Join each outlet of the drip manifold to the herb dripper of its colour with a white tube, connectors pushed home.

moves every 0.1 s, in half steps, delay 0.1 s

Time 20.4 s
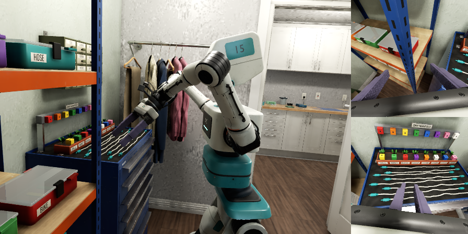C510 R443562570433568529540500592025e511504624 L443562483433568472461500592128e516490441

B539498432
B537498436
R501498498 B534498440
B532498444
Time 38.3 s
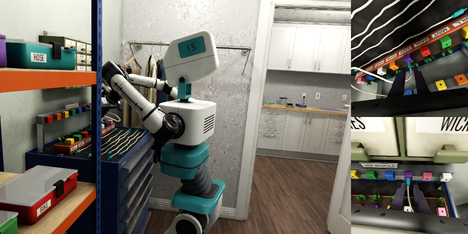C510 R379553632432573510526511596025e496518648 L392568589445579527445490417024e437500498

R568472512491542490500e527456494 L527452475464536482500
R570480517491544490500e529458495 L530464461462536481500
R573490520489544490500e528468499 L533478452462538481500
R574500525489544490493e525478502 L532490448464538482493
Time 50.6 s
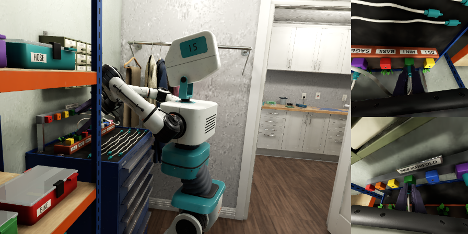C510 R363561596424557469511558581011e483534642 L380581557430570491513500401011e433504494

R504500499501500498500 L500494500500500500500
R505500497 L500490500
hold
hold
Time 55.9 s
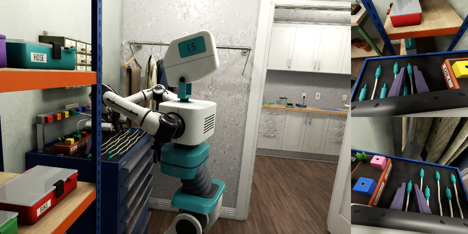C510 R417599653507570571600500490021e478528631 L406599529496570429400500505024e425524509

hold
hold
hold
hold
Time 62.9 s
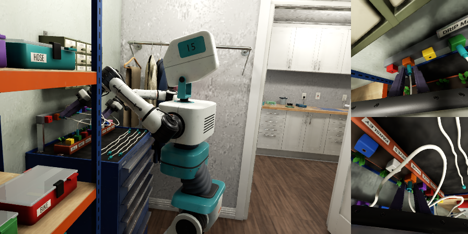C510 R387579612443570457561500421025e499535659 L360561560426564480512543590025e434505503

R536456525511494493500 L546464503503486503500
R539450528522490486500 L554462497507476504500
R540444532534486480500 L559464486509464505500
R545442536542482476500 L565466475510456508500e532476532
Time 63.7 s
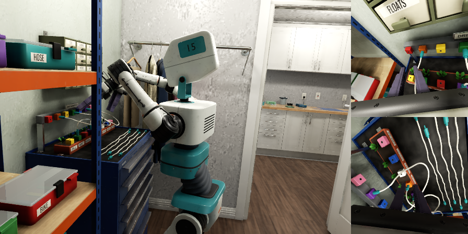C510 R406559628470594485577515438025e498515648 L386548554436562454465530589025e445497512

R551506574544482475500 L577520473510452508500e533486528
R551510574544482475500 L574528474512452508500e521494524
R546520570544482475500 L563546477512450508500
R542532569544480475500 L551564481512450508500
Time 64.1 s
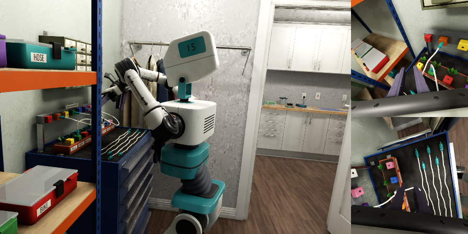C510 R417561644488598514588517455025e497511644 L403553548452563439433519572025e449496518

R537546567544480475500 L536574487512452508500
R530556561544482475500 L527578488512452508500
R524564554544482475500e484508490 L518582491512452508500
R518570546544482477500 L511584493512452508500
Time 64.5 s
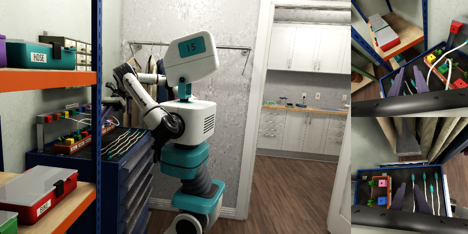C510 R425571658502589545596511474025e496512644 L410570545472566430411509544025e444504522

R513566538539482479500 L508576494512458508500
R507562530532486481500 L506566496510464508500
R504550520521492488500 L501552496507476504500
R502536513510496495500 L498538499504488501500
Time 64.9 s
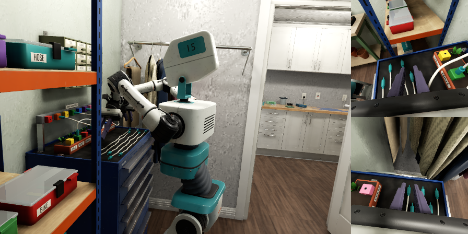C510 R427585666508573568599501487025e491517642 L412585543490570429401501515025e439512524

R502518507503498499500 L500520500
hold
R500500500500500500500
hold
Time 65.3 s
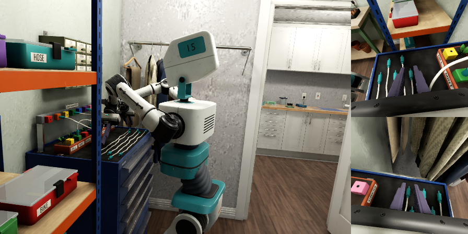C510 R428589667508571570599500488025e490518642 L412589543492570430401500512025e438513524

R500504500 L500502500
R501520498500502500500 L500518500502504501500
R499536497500504500500 L499534497500506500500
R499540497 L499540497500506500500
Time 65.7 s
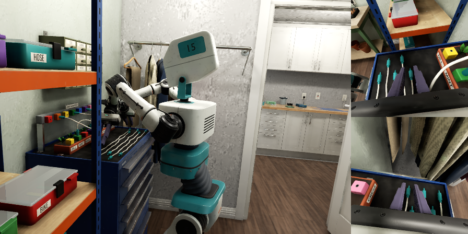C510 R428592667509571570599500487025e489520642 L412592543490571430401500514025e437514524

R500538500 L498538499
R500528500 L500528500500500500500
R500520500 L500520500
R500510500 L500512500
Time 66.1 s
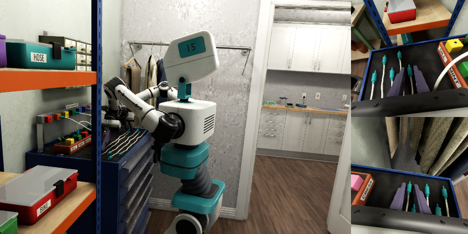C510 R428598667510571570599500487025e487523642 L412598543489571430401500516025e436517525

hold
hold
R500504500498500499475 L500502500500500500475
hold
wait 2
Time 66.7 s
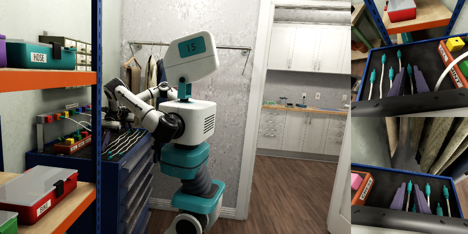C510 R427599667509571570599500487014e487524642 L412599543489570430401500516025e436518525

hold
hold
hold
hold
hold
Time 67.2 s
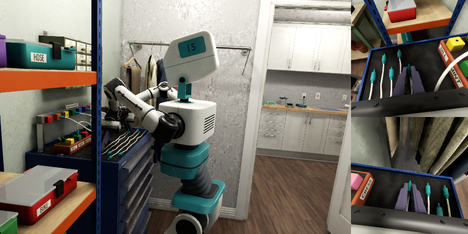C510 R427599667509571570599500487011e487524642 L412599543489571430401500515012e436518525

hold
R503480499 L499486502
R505456497 L501466503
R515432494 L508448503
R530422491500502500500 L516440501
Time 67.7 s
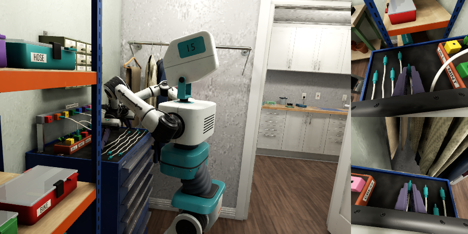C510 R428593666509571570599500487011e488521642 L412595543489571430401500516011e436516525

R556432485497504503500 L530438499498506499500
R578446476490506505500 L545442498495514496500
R571442458480510510500 L560456497490524492500
R548434440470514515500 L567466495486530491500e533462503
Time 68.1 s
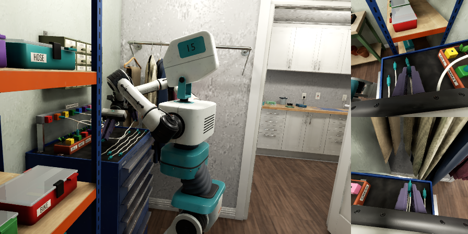C510 R443577660508577564598504483011e504509649 L422581543483569429404503526011e442506522

R518428428465516518500 L556454489486536491500e542454499
R495426422464516520500 L540434488485538489500e556442491
R472434415463518521500 L517424487485538487500e564438486
R455446409463516521500 L492422487485538489500e553448475
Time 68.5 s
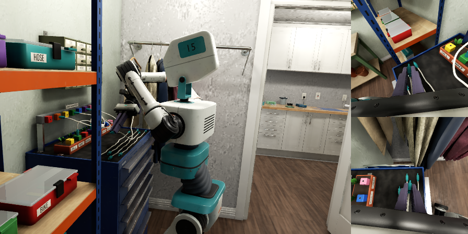C510 R442562643501592540594512469011e509504648 L430568541467563429416514552011e453494520

R441460406461516521500 L461432489485540489500e537462472
R433470406461516521500 L439446492485540489500e520474473
R428476406463516523500 L425460496484540490500e499488472
R428480406463516523500 L418472498484542490500e483498469
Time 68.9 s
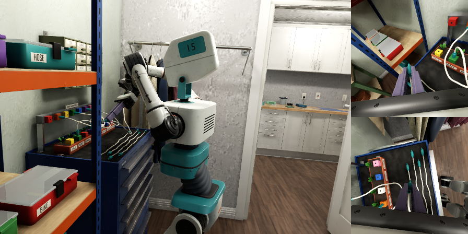C510 R428554623489599514587516453011e503504643 L419556539452559435436528572011e458488513

R426486407461516523500 L416480499485542489500e477502467
R421488408461516523500 L415484501485542489500
R421490408461516523500 L415490503484542490500
R421492408463516523500 L415494503486542491500
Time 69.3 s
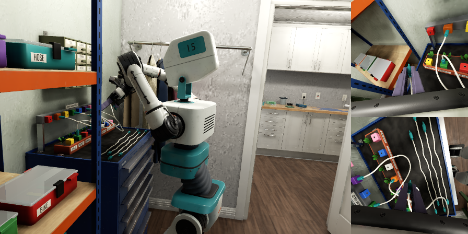C510 R414551605476596490579514440012e498506640 L403552539440557444460540583011e454488508

R421496410463518523500 L413496502486540491500
R421500410461518523500 L415498501484540490500
R421510414461516523500 L417504502485540489500
R423522421465514524500 L422512505487538489500e466522457
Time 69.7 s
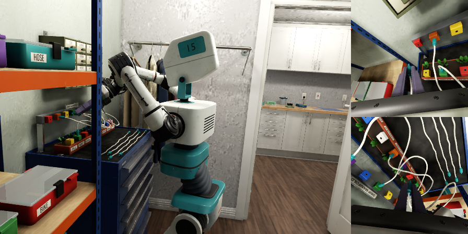C510 R396551585458585469568507427012e491511638 L384552539429556458490551585011e447491499

R436550445470512520500 L432526507490530492500e456536462
R455574472476510515500 L441536506493522496500e456540475
R471582492 L449536506496512499500e462540487
R485576501497502503500 L456528506e467538497
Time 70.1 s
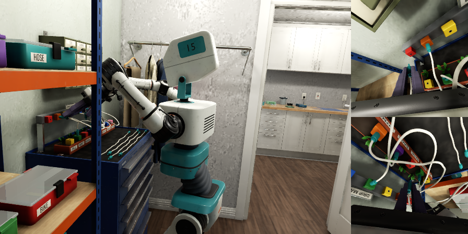C510 R383565575444571457561499421012e486523641 L368559541425558469511557581011e437500491

R493560502 L465518505e478528503
R497544501 L473508504
R499524502 L487502502
R502508501500500500500
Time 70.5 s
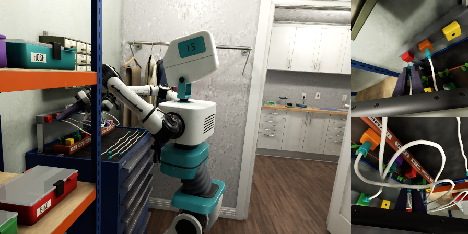C510 R382575575444571457561500421012e485527642 L362561542424558469510557581011e433504492

R502500501 L500500500
L500500500
R500500500
R498506499 L491500501
R498512499 L485500501
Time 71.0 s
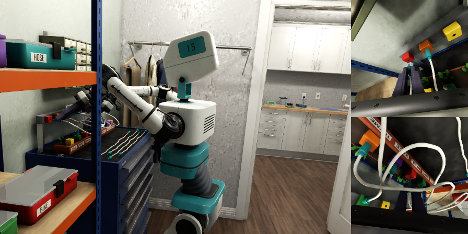C510 R382575575444571457561500421012e485527642 L362561542424558469510557581011e433504493

R499514502 L485502501
R499514502e502498501 L489502503
R502514501 L487500502
R503520499501500498500 L482498502
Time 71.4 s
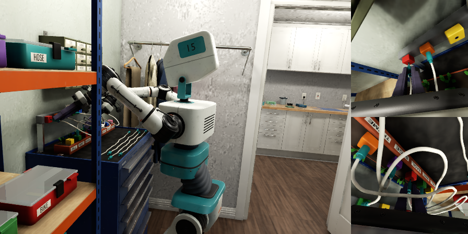C510 R382578576444571457561500421012e485528642 L358561542424558469510557581011e432505493

R501542504504500493500 L477500501501502504500
R500566506506500487500 L466502501502504507500
R501578509509500486500 L460502501502504507500
R501588509510498482500 L453502501499502508500e489518496
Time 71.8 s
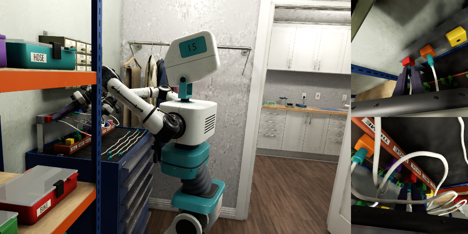C510 R382579575443570457561500420012e484529642 L356561542424557470511557582011e431507494

R501584509 L456502500e487520496
R501580509 L456502500e488518492
hold
R501576509510500482500 L458502501
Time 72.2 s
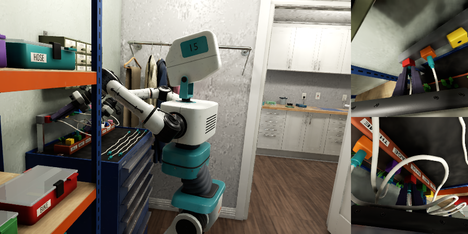C510 R382581576444570457561500421012e484530641 L356561542424557469511558581011e429510494

R500556506506500487500 L470502501503502505500
R501530503503500492500 L484500499501502503500
R500510500501500496500 L496500501500500500500
R500492500500500500500 L504498499
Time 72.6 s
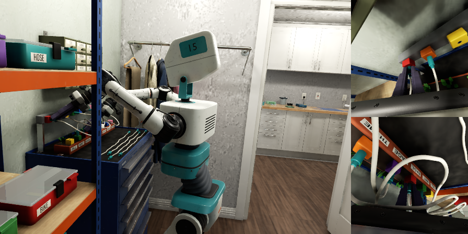C510 R382581576443570457561500421012e485529642 L356561542424558470511557581011e430509493

R500488500 L506498500500500500500
hold
hold
R500488500497500503513 L506498500499500497513
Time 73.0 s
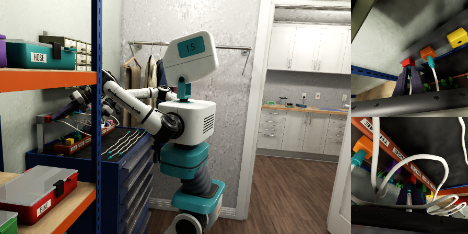C510 R382581575444571457561500421012e485529642 L356561542424558469511557581011e430508493

hold
hold
hold
hold
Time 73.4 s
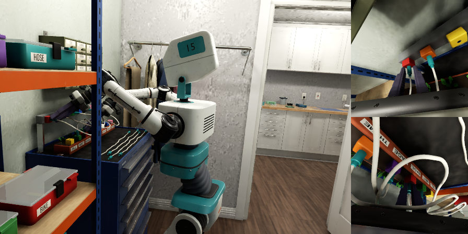C510 R382581576444570456561499421012e485529643 L356561542425558469511558581024e430508493

hold
hold
hold
hold
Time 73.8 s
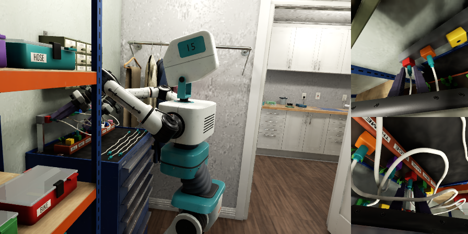C510 R382578575443569456561500421025e485528643 L357561542425558469511558581024e430508493

hold
R507500504 L508496503
R519482513 L523484506
R530466523505498497500 L537472508503494503500
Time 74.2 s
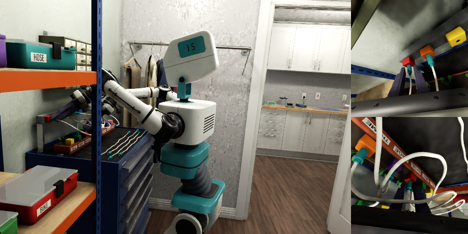C510 R384577577443569456561500421025e487528644 L359560543425558469511558581024e431507493

R537456529513496494500 L547466503505486504500
R540446532521492488500 L554466495509476505500
R545438536532486481500 L562464485512466508500
R550442544539482477500 L565468475513458511500
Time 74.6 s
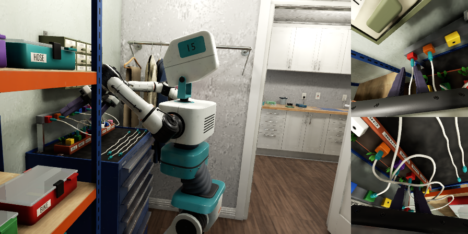C510 R391567583449578462565505424025e491522645 L369553543427557462498553585024e434504495

R556458561542482476500 L571476471515456511500e530470523
R557476574542482476500 L573488470515456511500e542460525
R557488582542482476500 L577494471513456511500e542462525
R554498584542482476500 L578504474513456511500e539470523
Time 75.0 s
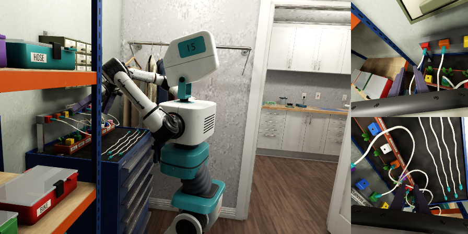C510 R405558599470594486578515439025e492511638 L387548536439556445462541583024e442495501

R552506585542482474500 L578512476515456511500e537474523
R550512584544482475500 L578518476515454511500e526484517
R549516586544482477500 L575528477515454511500e507498511
R547524586542482476500 L566542480515456511500e489510507
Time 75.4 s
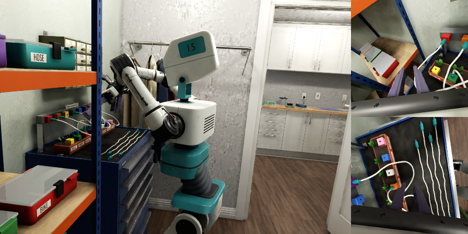C510 R416560617488598514588517456025e493507635 L403552530454558433433527569024e448492504

R543532584542482476500 L554556482516456510500
R541542579542482476500 L543566485516456510500
R536550575542482476500e499502497 L534574488515456511500
R530558569542482476500 L526578492517456512500
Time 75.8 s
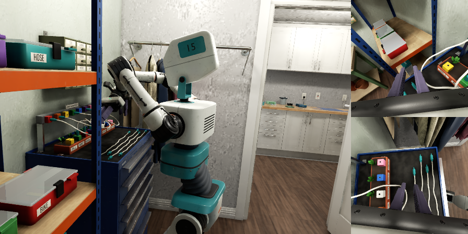C510 R425568633500592539595513471025e493507636 L413564527470562428414515549024e445494506

R523564563541482478500 L517580493517456512500
R518566553536484480500 L509576492515460511500
R512562540529488484500 L506568496512466508500e480522504
R508550528521492488500 L503554497509474505500
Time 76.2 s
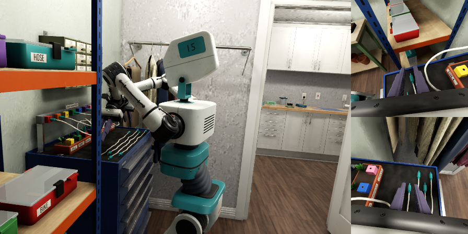C510 R430583646507575566599502487025e489512635 L416583525488569429402502518024e438502508

R504538518511494493500 L501542498505486504500
R501524511 L500526500503494503500
R500510506502500501500 L500510500
hold
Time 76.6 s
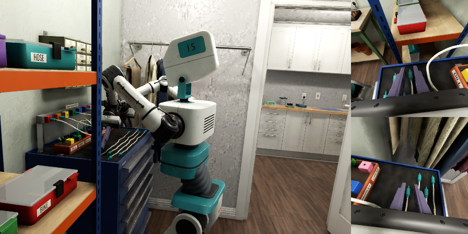C510 R430589649508571570599500489025e487514634 L417589525492570429401500511024e436504508

R501500498 L500500500
hold
R501510498498498499500 L500510500
R501528496498496499500 L501530498501496498500
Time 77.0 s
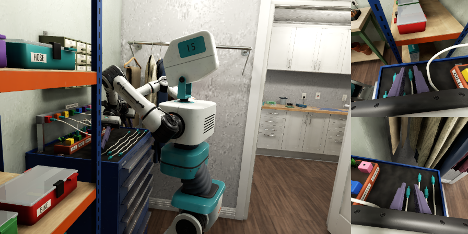C510 R430589649508571570599500489025e487514634 L417589525492571430401500511024e436504508

R501540496500496500500 L501542498
R499540497 L500540500500498500500
R500532500 L500532500
R500524500 L500524500
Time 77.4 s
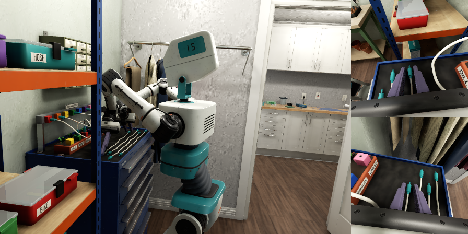C510 R430598649506571571600500491025e485518635 L417598525494571429400500509024e434509510

R500516500 L500516500
hold
hold
hold
R500504500500498500475 L500504500500500500475
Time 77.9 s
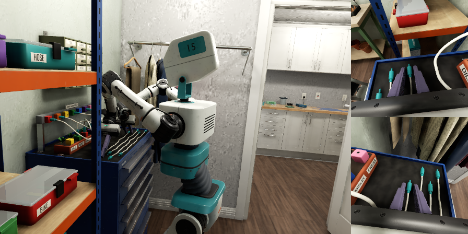C510 R430599649506571571600500491025e484519635 L417599525494570429400500509024e433510511

hold
R500504500498500499500
hold
hold
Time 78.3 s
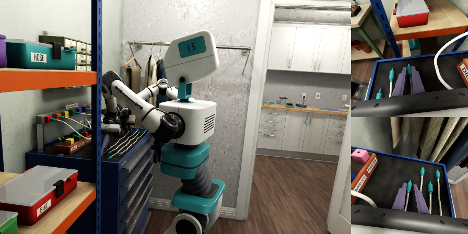C510 R430599648506571571600500492012e485519635 L417599525494570429400500509012e433510511

hold
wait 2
R500486500 L499482502502500501500
R500468500 L501458503
R505448497 L508436501502498501500e522462486
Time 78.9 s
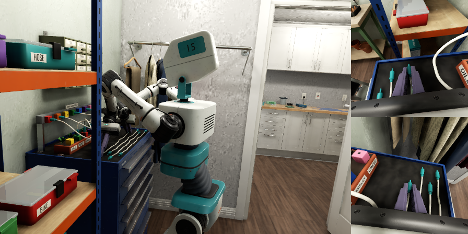C510 R430598649506571570600500492012e485518635 L417597525493571430400500509011e434509511

R512440496 L516426501503494505500
R526438492500498500500 L531434502506486513500
R538438487499494504500 L542450499511476523500
R549446479496486507500 L543452498516468529500
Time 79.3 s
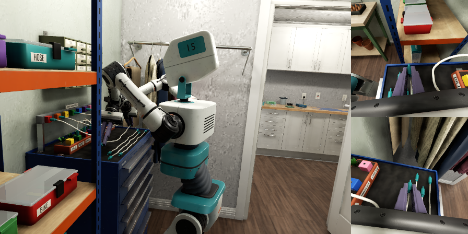C510 R435583647503571570600501495012e493509638 L423582525493574433401490499011e441498504

R552452471490478509500e577452534 L537446496517464531500
R538446462487474513500e578458531 L525440494518464534500
R518438453487472515500e572466524 L511436493518464534500
R497434446487470515500 L494436494518464534500e532474454
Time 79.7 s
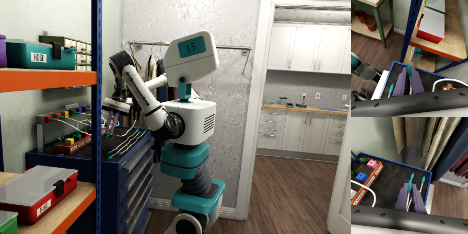C510 R443571638482576563598512514012e510500644 L429569524490581442410468470011e451487494

R482436441487468515500 L479438495516464533500e517486457
R466446438487468515500 L461446497516464533500e502498463
R453458433486466516500 L447456501518464534500e499500472
R441468432485464518500 L440468503518464534500e498502480
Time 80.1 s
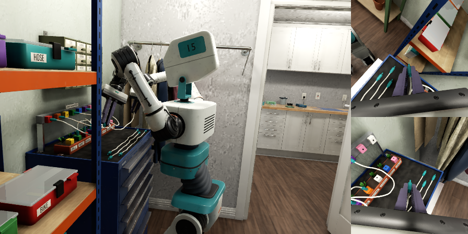C510 R438560627462578550592523533012e516497646 L423558523485585450430455445011e453486487

R434472432485464518500 L437474504518466535500e491506484
R432480433484464518500 L433482505518466535500e491506490
R430484432484464518500 L431486504518466534500e487508494
R429488434485466518500 L432488507518464534500e482512496
